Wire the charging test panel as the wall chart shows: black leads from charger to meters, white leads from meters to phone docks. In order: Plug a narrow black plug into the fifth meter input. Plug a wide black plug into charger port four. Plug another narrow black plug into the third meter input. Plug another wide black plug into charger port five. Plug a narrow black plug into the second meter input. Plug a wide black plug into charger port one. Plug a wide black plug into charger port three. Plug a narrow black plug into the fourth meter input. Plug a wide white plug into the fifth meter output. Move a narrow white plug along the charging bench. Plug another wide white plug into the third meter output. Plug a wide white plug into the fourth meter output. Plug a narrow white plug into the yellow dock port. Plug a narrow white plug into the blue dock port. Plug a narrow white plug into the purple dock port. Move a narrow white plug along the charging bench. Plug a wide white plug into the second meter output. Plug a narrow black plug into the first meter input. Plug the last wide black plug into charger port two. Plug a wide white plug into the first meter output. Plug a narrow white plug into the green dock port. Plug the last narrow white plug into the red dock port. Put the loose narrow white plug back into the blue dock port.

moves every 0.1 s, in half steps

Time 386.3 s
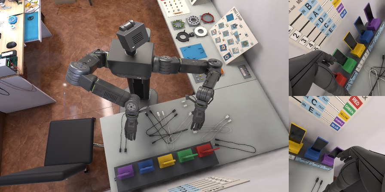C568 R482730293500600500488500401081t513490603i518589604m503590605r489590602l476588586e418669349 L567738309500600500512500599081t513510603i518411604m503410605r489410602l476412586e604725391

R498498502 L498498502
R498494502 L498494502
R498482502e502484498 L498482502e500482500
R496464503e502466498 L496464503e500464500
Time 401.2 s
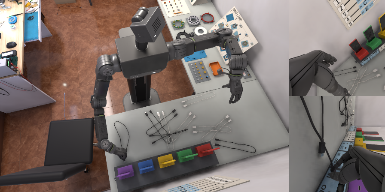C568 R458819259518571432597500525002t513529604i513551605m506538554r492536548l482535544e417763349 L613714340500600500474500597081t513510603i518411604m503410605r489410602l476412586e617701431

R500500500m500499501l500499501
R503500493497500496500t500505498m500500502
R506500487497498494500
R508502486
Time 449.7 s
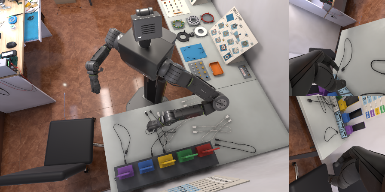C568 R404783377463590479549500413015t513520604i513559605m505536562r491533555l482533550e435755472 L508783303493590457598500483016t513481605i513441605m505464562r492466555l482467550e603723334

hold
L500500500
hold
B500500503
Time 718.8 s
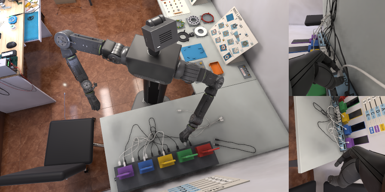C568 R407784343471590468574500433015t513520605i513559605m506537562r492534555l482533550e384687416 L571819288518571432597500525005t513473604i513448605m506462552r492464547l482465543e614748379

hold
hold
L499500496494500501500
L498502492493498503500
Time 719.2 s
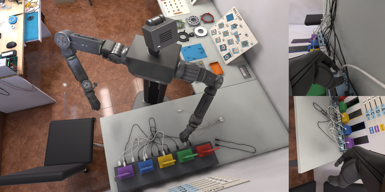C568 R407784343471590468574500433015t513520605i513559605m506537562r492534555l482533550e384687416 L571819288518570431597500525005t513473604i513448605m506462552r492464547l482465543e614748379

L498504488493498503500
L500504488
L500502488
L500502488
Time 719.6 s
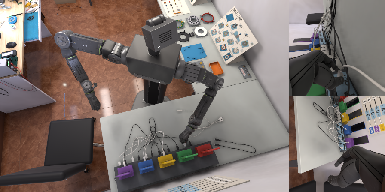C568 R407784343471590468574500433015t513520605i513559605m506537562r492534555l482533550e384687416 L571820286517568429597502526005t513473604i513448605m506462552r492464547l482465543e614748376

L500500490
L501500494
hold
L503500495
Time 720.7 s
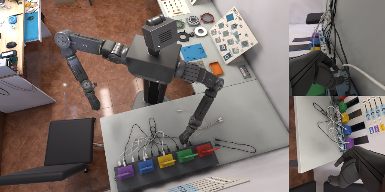C568 R407784343471590468574500433015t513520605i513559605m506537562r492534555l482533550e384687416 L571820284517569429597502526004t514472604i513449605m506462553r491464548l482465543e614748375

L503500495r500499499
L503500495500502498500
L505498493
L504498491502502498500
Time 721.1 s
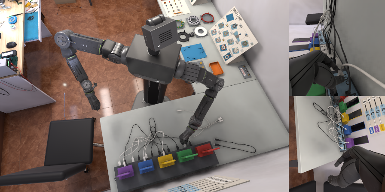C568 R407784343471590468574500433015t513520605i513559605m506537562r492534555l482533550e384687416 L571820284517568429597501525004t514472604i513449605m506462553r491464547l482465543e614748375

L506500489502502498500
L506500487501504496500
L507500484499504496500
L509500482499504496500
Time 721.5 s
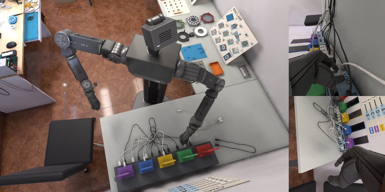C568 R407784344472590468574499433015t513520605i513559605m506537562r492534555l482533550e384687416 L571820284517569429597499523004t515471604i513449605m506462553r491464547l482465543e615748373

L510500480499504496500
L510500480499504496500t501467482
L510500478499504496500
Lt502466481
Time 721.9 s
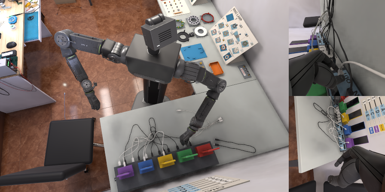C568 R407784344472590468574499433015t513520605i513559605m506537562r492534555l482533550e384687416 L571819283516569429598497520003t516471604i513449605m506462553r491464547l482465543e616746371

L508502478500500498500
L508502480
hold
hold
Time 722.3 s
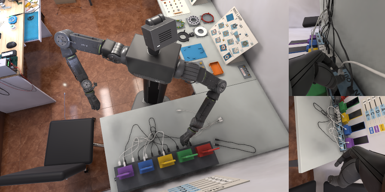C568 R407784344472590468574499433015t513520605i513559605m506537562r492534555l482533550e384687416 L572819282517569430598496520003t517471604i513448605m506462553r491464547l482465543e616746370

L505500493
L502500498
L500500502
L497498505
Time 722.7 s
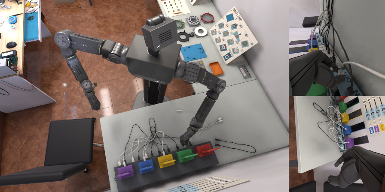C568 R407784343471590468574500433015t513520605i513559605m506537562r492534555l482533550e384687416 L571819282517569429598496520004t516471604i513449605m506462553r491464547l482465543e616747371

L499498504
L499498504
hold
hold
Lt501481492i504519492
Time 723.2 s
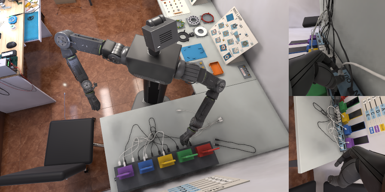C568 R407784343471590468574500433015t513520605i513559605m506537562r492534555l482533550e384687416 L571819283517569429598496520004t515471604i513449605m506462553r491464547l482465543e615747372

Lt501500500i500500501
Lt500501500i499499500
Lt499501500i494499500
Lt500501500i498499499
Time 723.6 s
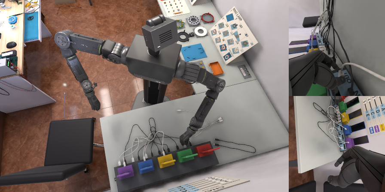C568 R407784343471590468574500433015t513520605i513559605m506537562r492534555l482533550e384687416 L571819283517569429598497520008t515474604i514446606m506462553r491464547l482465543e615747373

Lt500502499i499498499
Lt499507500i498493499m500501503r500502502l500502502
Lt498506500i499494500m500500505r500501502l500501502
Li499497500m499500505r500502506l501502505
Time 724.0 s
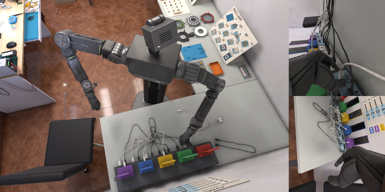C568 R407784343471590468574500433015t513520605i513559605m506537562r492534555l482533550e384687416 L571819283517569429598496520016t514480604i513441605m506462557r491465549l481466545e615747373

Lt498501500m499500505r500500504l501501503
Lm499501504r500501503l500500502
Lm500500502r500500502l500500501
L498490511m500500502l500501502e494504520
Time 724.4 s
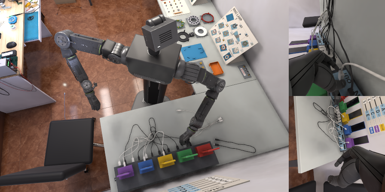C568 R407784343471590468574500433015t513520605i513559605m506537562r492534555l482533550e384687416 L571819283517569429598496520016t513480604i512441605m505463560r492466553l482467548e615747373

L495472527r500500502l501501502e491502547
L498450541502496502500r500500502e486500574
L510430543502490502500l500500501e481494589
L533414534507480503500m500500501e477492590
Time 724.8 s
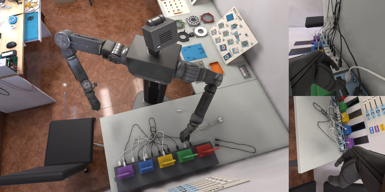C568 R407784343471590468574500433015t513520605i513559605m506537562r492534555l482533550e384687416 L571813288518570430597497522016t513480604i512441605m505463562r492466555l482468549e613747383

L559400519511470504500e473492581
L581400509513462506500
L600410501513456506500
L610428499516452509500
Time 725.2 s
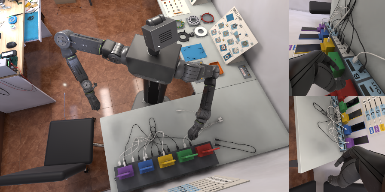C568 R407784343471590468574500433015t513520605i513559605m506537562r492534555l482533550e384687416 L585795291530576442590497543016t513480604i512441605m505463562r492466555l482468550e610745395

L616448498518444511500
L618468497519438515500
L624484496518434517500
L624500496516434519500e477532486
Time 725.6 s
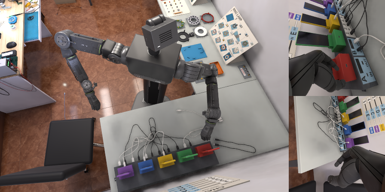C568 R407784343471590468574500433015t513520605i513559605m506537562r492534555l482533550e384687416 L603790291539583460573498568016t513480604i512441605m505463562r492466555l482468550e608747396

L622514497514436520500
L617534495510442518500
L616554498507452515500
L610576499505462513500
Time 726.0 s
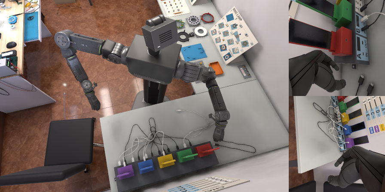C568 R407784343471590468574500433015t513520605i513559605m506537562r492534555l482533550e384687416 L623794291539590480547499588016t513480604i512441605m505463562r492466555l482468550e606751392

L600592499504468511500
L581596498504472509500
L559588499502474508500
L536578499502476508500
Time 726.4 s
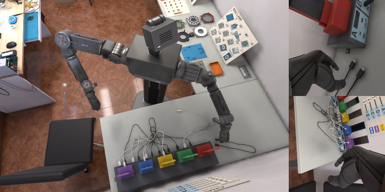C568 R407784343471590468574500433015t513520605i513559605m506537562r492534555l482533550e384687416 L638812292536593489529500596016t513480604i512441605m505463562r492466555l482468550e606754386

L518568499501478506500
L506552499501484506500
L500532500
hold
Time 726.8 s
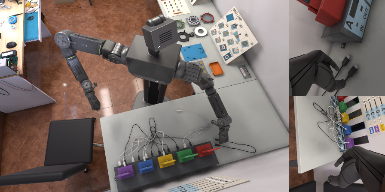C568 R407784343471590468574500433015t513520605i513559605m506537562r492534555l482533550e384687416 L640820292533594493521500598016t513480604i512441605m505463562r492466555l482468550e603757381

hold
hold
L489510506
L480522510e476514505
L480536510e475516499
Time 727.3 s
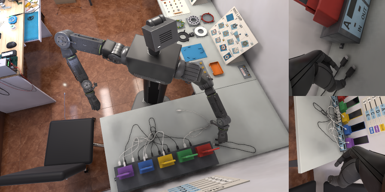C568 R407784343471590468574500433015t513520605i513559605m506537562r492534555l482533550e384687416 L638822292533594493521500598016t513480604i512441605m505463562r492466555l482468550e601758382

L487542507e482514491
L496534503e494508491
Le497504494
hold
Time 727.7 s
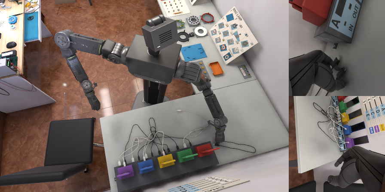C568 R407784343471590468574500433015t513520605i513559605m506537562r492534555l482533550e384687416 L637827293534594493521500598016t513480604i512441605m505463562r492466555l482468550e599760381

hold
Lt501495499i501505499m500500499r500500499
Lt501490498i501510498m500500497r500500497l501499498
L502500500t501488497i502512497
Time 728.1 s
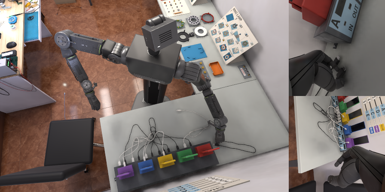C568 R407784343471590468574500433015t513520605i513559605m506537562r492534555l482533550e384687416 L637827293534594493521500598011t513477604i513445604m505463561r492466554l482467550e599760381

L502498500t501490498m500500497
L500496500t501493499i501506499m500500497r500500498l501500498
Lt500498500i500502500r500500498
Lt500501501i500499501m500500497r500500498l500500498
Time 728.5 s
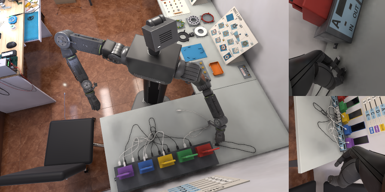C568 R407784343471590468574500433015t513520605i513559605m506537562r492534555l482533550e384687416 L637827293533594493521500598003t513472603i514449604m505463557r492466551l483467547e599760381

Lt500499500i500501500r500500498l500500498
Lr500499498
Li500503500l500499499
hold
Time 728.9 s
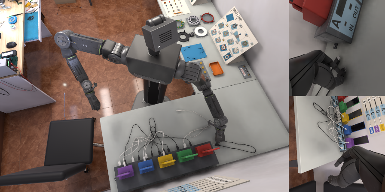C568 R407784343471590468574500433015t513520605i513559605m506537562r492534555l482533550e384687416 L637827293533594493521500598004t513472603i514449605m505463555r492465549l482466545e599760381

hold
Lt500497500i500503499
hold
Li500503499
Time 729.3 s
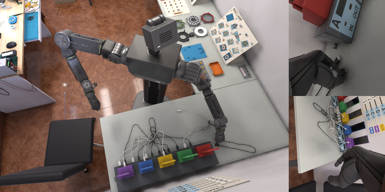C568 R407784343471590468574500433015t513520605i513559605m506537562r492534555l482533550e384687416 L637827293533594493521500598004t513472604i513449605m505463555r492465549l482466545e599760381

Lt500496499i500503499e506496501
Li500504499e538472505
Le570446505
Le589426499
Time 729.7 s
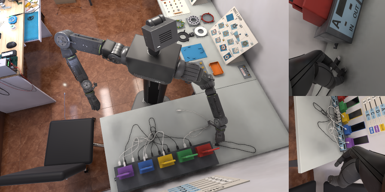C568 R407784343471590468574500433015t513520605i513559605m506537562r492534555l482533550e384687416 L637827293534594493521500598003t513472604i513449605m505463555r492465549l482466545e604756381

L502500502500500500500t501495499i501505499e589422487
Lt501494498i501506498e577424479
Lt500492498i501508498m500499499r500499499l500499499e566432471
Lt500491497i501509497m500499498r500499498e553440469
